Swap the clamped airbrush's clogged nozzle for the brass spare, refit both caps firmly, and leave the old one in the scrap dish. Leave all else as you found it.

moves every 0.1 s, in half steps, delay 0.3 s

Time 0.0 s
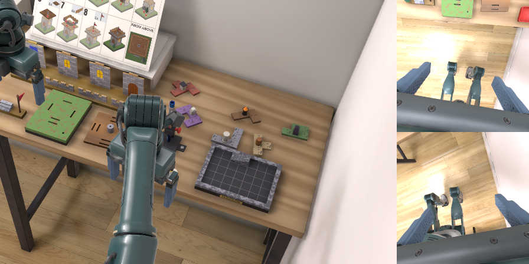C549 R494722404500600500588500453110e491694333 L421729469500600501588500453110e358695434

hold
B503500500
B511500500
B521500500
B532499500
B542499500
B550499500
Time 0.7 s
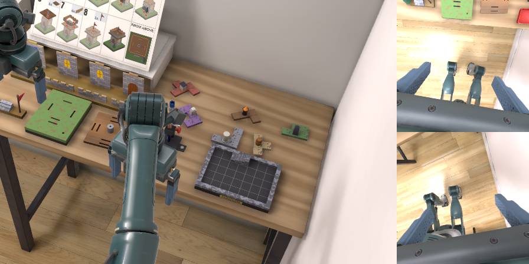C549 R495722406500600500588500453110e491694335 L422729472500600501588500453110e359695435

B556500500
B561499499
B564499499
B566499500
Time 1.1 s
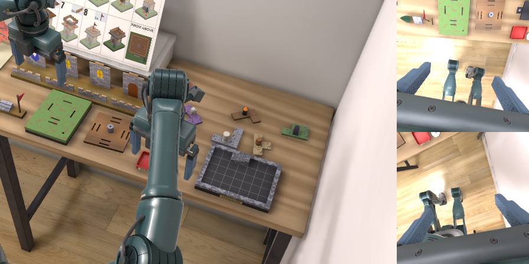C549 R505722423500600500588500453110e500694350 L431729489500600501588500453110e367695450

B566499500
B564499500
B561499500
B555499500
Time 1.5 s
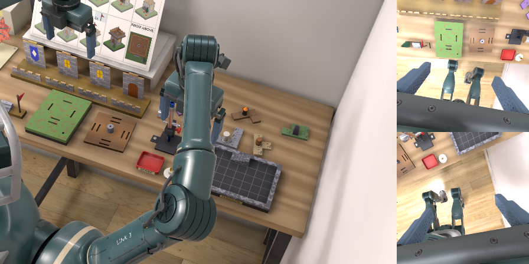C549 R519722448500600500588500453110e513694374 L445729514500600501588500453110e380695475

B548500499
B540500499
B531500500
B521499500
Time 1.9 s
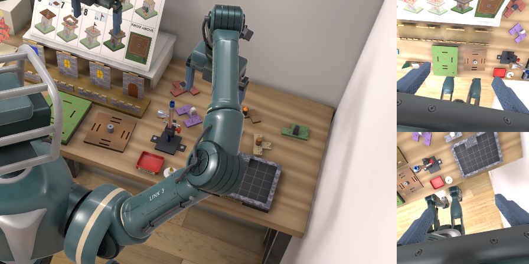C549 R531722471500600500588500453110e526694398 L458729537500600501588500453110e393695499

B510499500
hold
hold
hold
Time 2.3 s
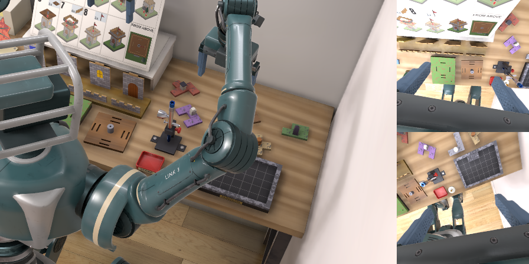C549 R537722482500600500588500453110e533694411 L464729548500600501588500453110e400695511

hold
hold
hold
R507518498500496500460e517514496 L513506485500500500460
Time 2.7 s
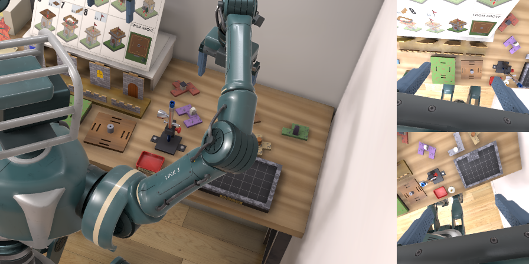C549 R537722481500600500588500453110e533694411 L464729547500600501588500453110e401695512

R515538495500490500460e535530491 L530512470497500500460e512508505
R527558492500484500460e542538484 L547516457499496501460
R531572493500482500460 L556522448500492500460
R531576490500482500460 L562524438500490500460
R531572490500482500460 L565526435500488500460
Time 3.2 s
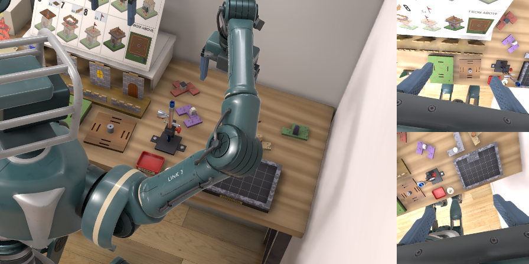C549 R538726481500600500590500456100e537697410 L467730544500600500588500453098e402695512

R527564492500484500460 L568526434500488500460
R522552493500486500463 L568526434500490500464
R517540496500488500500 L568526434499490499500e555508466
R511528497500492500500 L568526434499488499500
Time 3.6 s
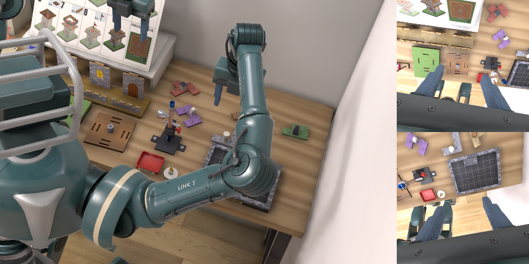C549 R545742479500600500595500469064e545705406 L480735531500600500591500459062e410696508

R504514498 L566526436500488500500
R503504500 L565530437500488500500
L558536445501490499500e549528482
L547544454501492499500e536526490
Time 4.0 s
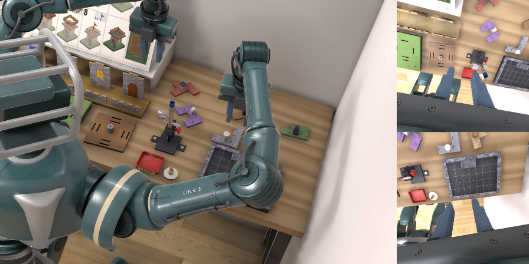C549 R549751478500600500597500478028e548710404 L495741517500600500595500467026e422698502

L528550472499492499500e520516496
L511552488499492499500e505510510
L501544499500494500500e497512521
L500530500
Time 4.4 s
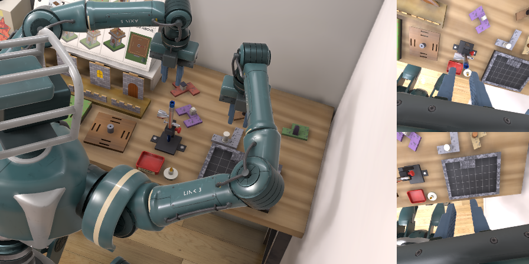C549 R549752478500600500597500478027e548710404 L507749505500600500597500475026e433704497

L500516500
hold
hold
hold
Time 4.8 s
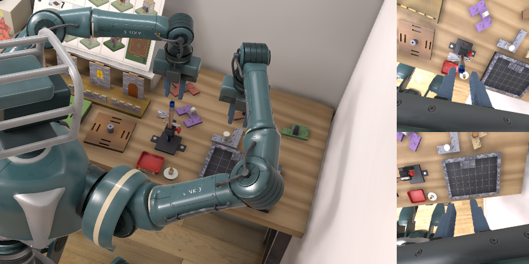C549 R549752478500600500597500478027e548710404 L509759503500600500598500479026e434706500

L499506499500520500500
L497512497500544500500
L497520497500566500500
L497524497499582499500
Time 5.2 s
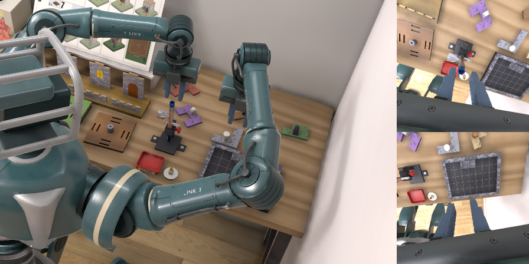C549 R549752478500600500597500478027e548710404 L509759503500600500597500477026e434706500

L497526497499588499500e497514521
L499526499500588500500
L500522500500578500500
L500520500500564500500
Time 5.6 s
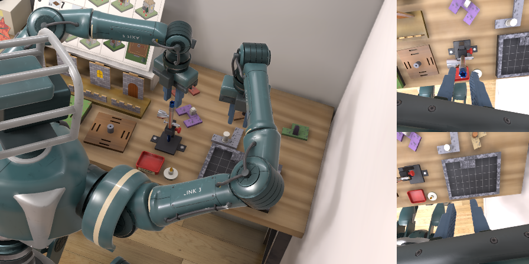C549 R549752478500600500597500478027e548710404 L508764502500600500572500431026e433709504

L500514500500548500500
L500510500500534500483e501520517
L500506500500518500500e501516514
hold
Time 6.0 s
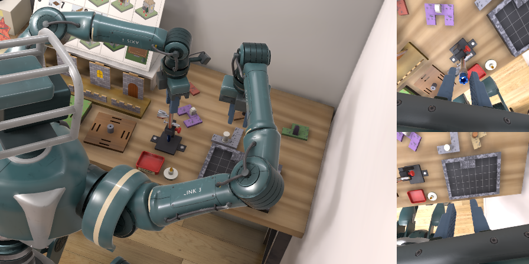C549 R549752478500600500597500478027e548710404 L508769502500600500526500403026e433713508

hold
hold
hold
L499500501500500500495
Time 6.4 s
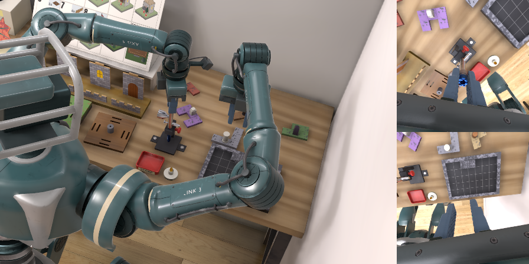C549 R549752478500600500597500478027e548710404 L508770502500600500514500401014e433715510

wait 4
L499500501500452500492
L499500501501406501500
L500500500501390501500e501480482
L500498500500390500500
L500498500500392500500
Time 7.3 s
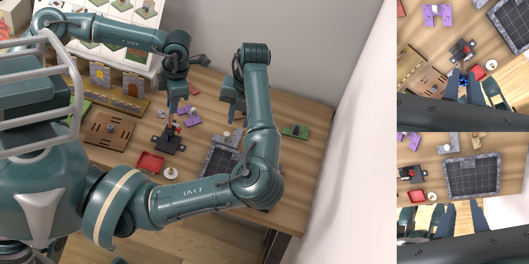C549 R549752478500600500597500478027e548710404 L508770502500600500537500407014e433715510

L500498500501392501500e500480476
L500498500501390501500
L500498500500390500500
L500498500500390500500
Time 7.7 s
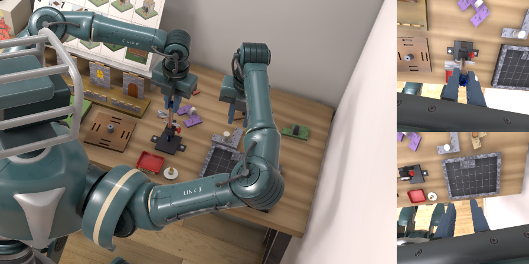C549 R549752478500600500597500478027e548710404 L508770502500600500593500464014e433711507

L500498500501390501500e501498496
L500498500501392501500
L500498500500392500500e499500501
R499500499 L500498500500390500500
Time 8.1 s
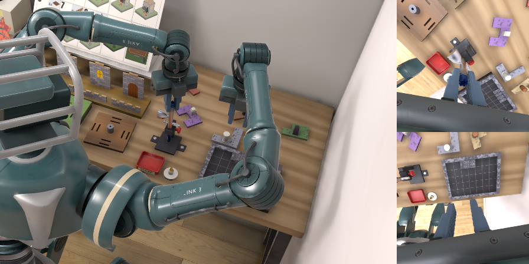C549 R549752478500600500597500478027e548710404 L508770502500600500589500545014e433707502

L500498500500390500500e500500500
L500498500500392500500e500504506
L500498500500390500500e499502501
L500498500500390500500e500498497
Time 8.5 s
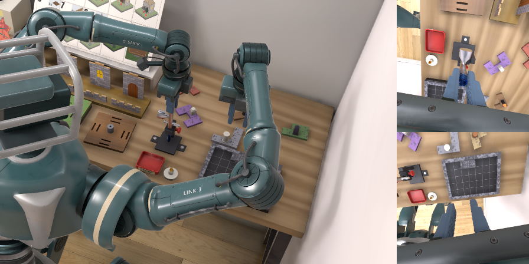C549 R549752478500600500597500478027e548710404 L508770502500600500528500596013e433707502

L500498500500390500500e500500500
L500498500499392501500
L500498500499392501500e501500499
L500498500501390501500e500504506
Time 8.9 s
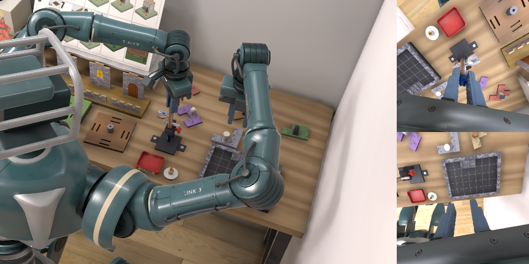C549 R549752478500600500597500478027e548710403 L508770502500600500448500586013e433708502

L500498500501390501500
L500498500500390500500e500500500
L500498500500390500500e499500501
L500498500499392501500e501500499
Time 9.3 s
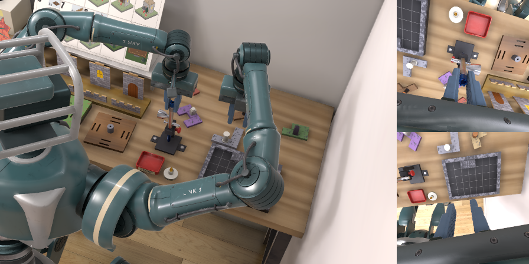C549 R549752478500600500597500478027e548710403 L508770502500600500402500521013e433708502

L500498500500390503500
L500498500501390501500
L500496500500398500500
L500496500500436500500
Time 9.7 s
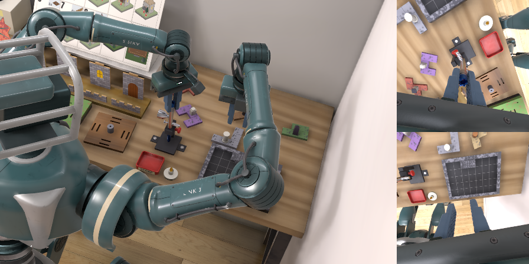C549 R549752478500600500597500478027e548710404 L508770502500600500419500442013e433707502

hold
hold
L500496500500500500500
L500496500500500500510
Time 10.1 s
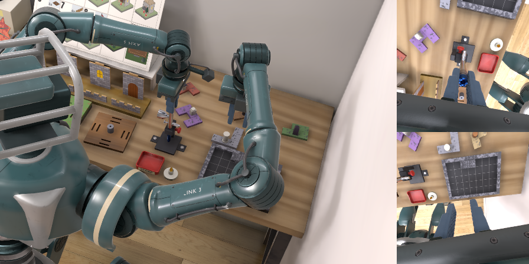C549 R549752478500600500597500478027e548710403 L508770502500600500465500406013e434705498

L500496500500504500508
L500496500500514500500
L500502500500550500500
L500502500500588500500
L500502500500604500500
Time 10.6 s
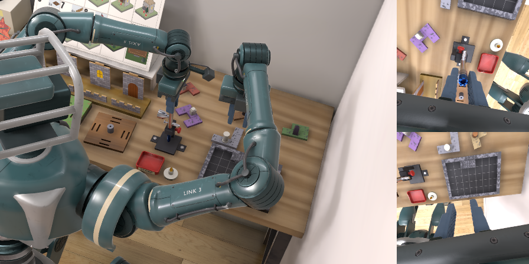C549 R549752478500600500597500478027e548710403 L508769502500600500464500407022e434705498

L500502500500608500500
L500500500500608500500
L500500500500606500500
L500502500500608500500
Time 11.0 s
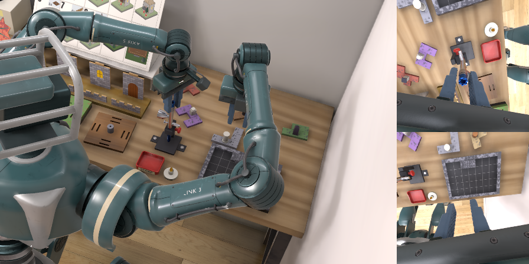C549 R549752478500600500597500478027e548710403 L508769502500600500420500440021e433707502

L500502500500608500500
L499500499499608499500
L499500499499606499500
L500500500500606500500
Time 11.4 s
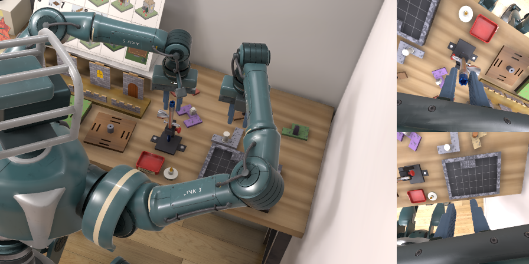C549 R549752478500600500597500478027e548710403 L508769502500600500401500517021e433712507

L500500500500608500500
L500500500500608500500e500512508
L499500501500606500500
L500500500500608500500
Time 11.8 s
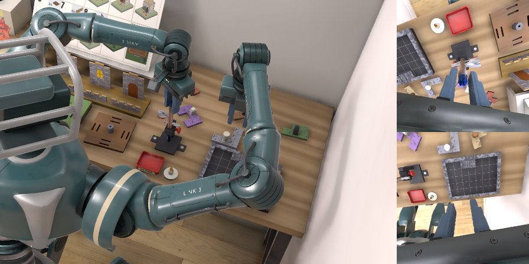C549 R549752478500600500597500478027e548710403 L508769502500600500444500583021e433716511

L501502501499608499500
L500502500499608499500
L500500500500608500500
L500500500500606500500
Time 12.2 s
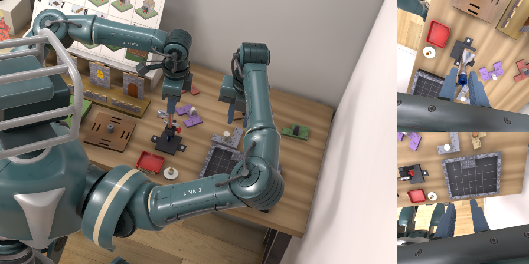C549 R549752478500600500597500478027e548710403 L508769502500600500522500597021e434719513

L501500499500608500500
L500500500500608500500
L500500500499608499500e502508504
L500502500499608499500
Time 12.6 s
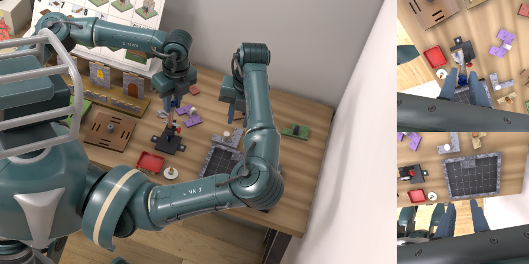C549 R549752478500600500597500478027e548710403 L508769502500600500586500551021e434723515

L499500499500608500500
L500500500500608500500
L500500500500606500500
L500500500500606500500
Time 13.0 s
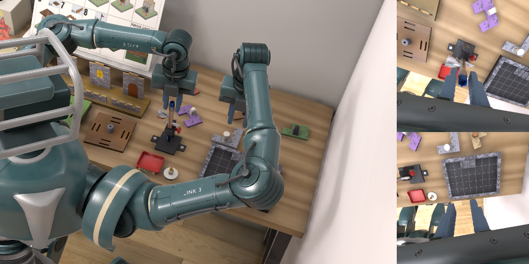C549 R549752478500600500597500478027e548710403 L508769502501600500596499472021e435726516

L500500500500602500500
L500500500500562500500
L500500500500522500500
hold
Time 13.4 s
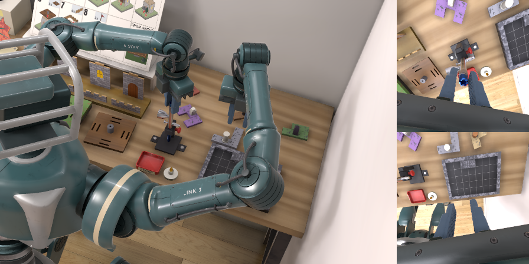C549 R549752478500600500597500478027e548710403 L508769502500600500546500411021e436729517

L500500500500500500486
hold
hold
L500500500
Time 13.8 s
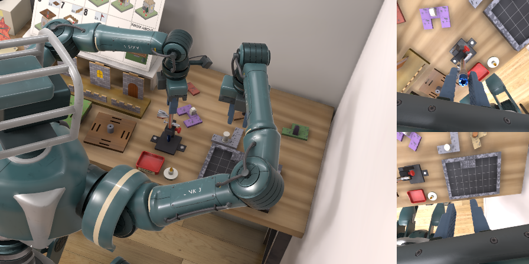C549 R549752478500600500597500478027e548710403 L508769502500600500519500402021e436730517

L500500500500492500500
L500500500500452500500
L500500500500412500500
L500500500500394500500
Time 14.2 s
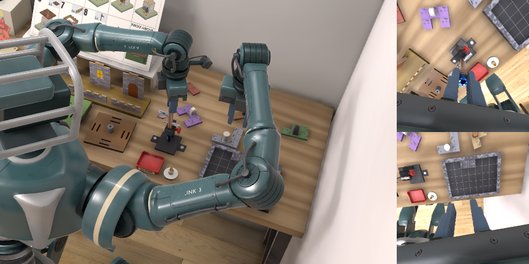C549 R549752478500600500597500478027e548710403 L508769502500600500519500402014e436730517

L500500500501390501500e498482493
L500500500501388501500
L500500500500388500500
L500500500500390500500
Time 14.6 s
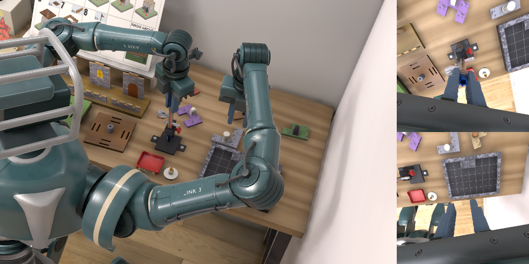C549 R549752478500600500597500478027e548710403 L508769502500600500568500426014e435728517

L500500500501390501500
L500500500501390501500
L500500500500388500500
L500500500500390500500e495480490
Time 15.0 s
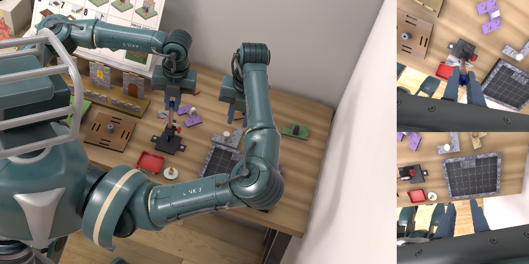C549 R549752478500600500597500478027e548710403 L508769502500600500600500502014e435725516

L500500500500390500500
L500500500501388501500
L500500500500388503500
L500500500500390500500
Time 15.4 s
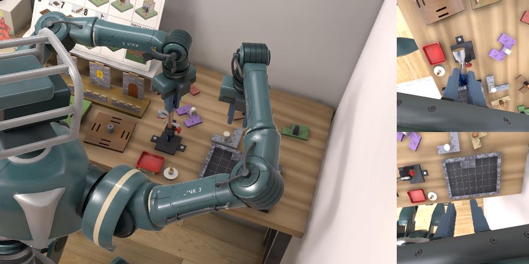C549 R549752478500600500597500478027e548710403 L508769502500600500566500575014e434722514

L500500500500390500500
L500500500500390500500
L500500500501388501500e498476482
L500500500501390501500
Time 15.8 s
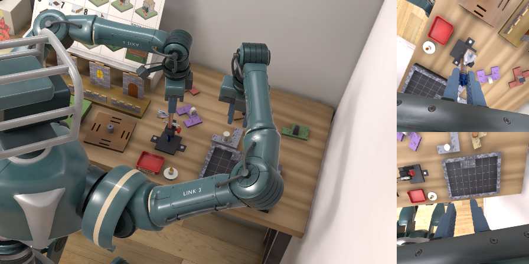C549 R549752478500600500597500478027e548710404 L508769502500600500488500599014e434718512

L500500500500390500500
L500500500500388500500
L500500500501390501500
L500500500500390500500
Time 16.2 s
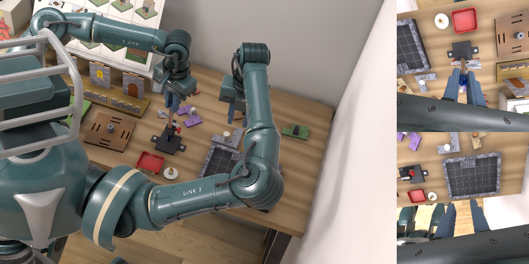C549 R549752478500600500597500478027e548710404 L508769502500600500418500558014e433714509

L500498500500390500500
L500498500499388501500
L500498500499388501500e503480470
L500498500501390501500
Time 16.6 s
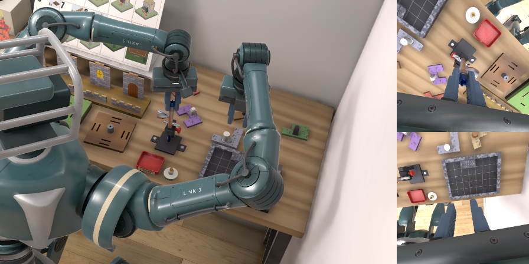C549 R549752478500600500597500478027e548710404 L508769502500600500402500478014e433710505

L500498500501398501500
L500498500500436500500
L500498500500478500500
hold
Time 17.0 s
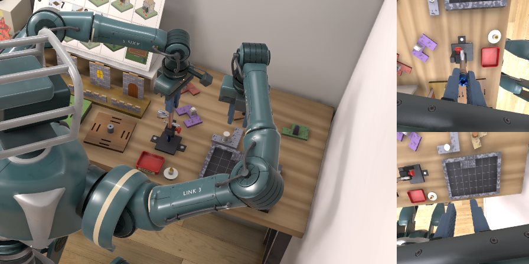C549 R549752478500600500597500478027e548710404 L508769502500600500451500413014e433706499

hold
L500498500500504500510
L500498500500514500508
L500498500500552500500
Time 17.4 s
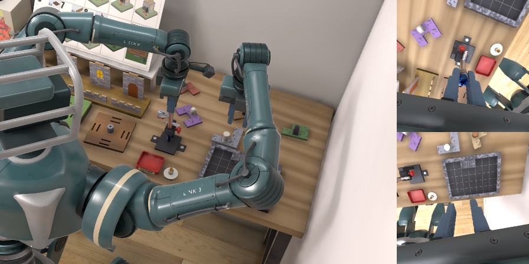C549 R549752478500600500597500478027e548710404 L508769502500600500478500403014e434705498

L500502500500590500500
L500502500499606501500
L500502500500610500500
L500500500499610499500
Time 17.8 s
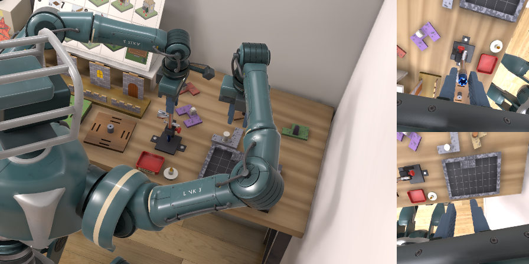C549 R549752478500600500597500478027e548710403 L508769502500600500461500408022e433705499

L500500500500610500500
L500502500500610500500
L500502500500610500500
L500500500500608500500
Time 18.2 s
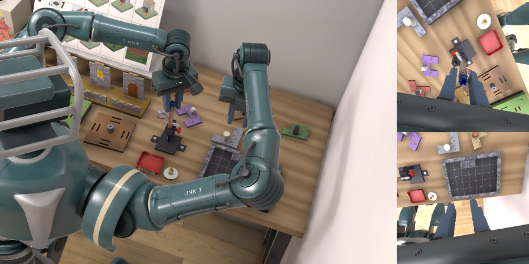C549 R549752478500600500597500478027e548710403 L508769502500600500406500466022e433710505

L500500500500610500500e498512511
L500500500499610499500
L500500500499610499500
L500502500500610500500
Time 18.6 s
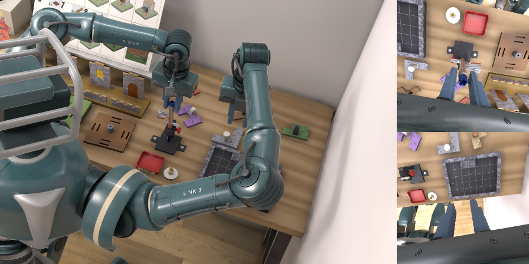C549 R549752478500600500597500478027e548710403 L508769502500600500411500546022e434714509

L500502500500610500500
L500500500499610499500
L500500500499610499500
L500500500500610500500
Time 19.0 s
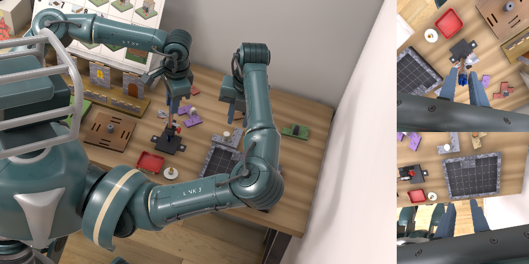C549 R549752478500600500597500478027e548710403 L508769502500600500475500597022e434718512

L500500500500610500500
L500500500500610500500
L500502500499610499500e500510506
L500500500499610499500
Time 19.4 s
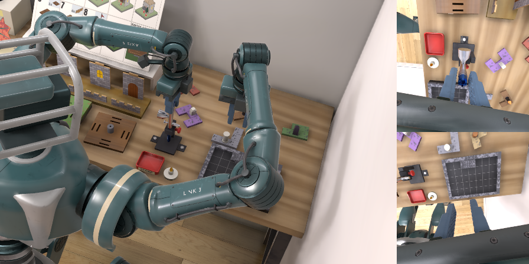C549 R549752478500600500597500478027e548710403 L508769502500600500554500584022e434722514

L500500500500610500500
L500500500500610500500
L500500500500610500500
L500500500500610500500
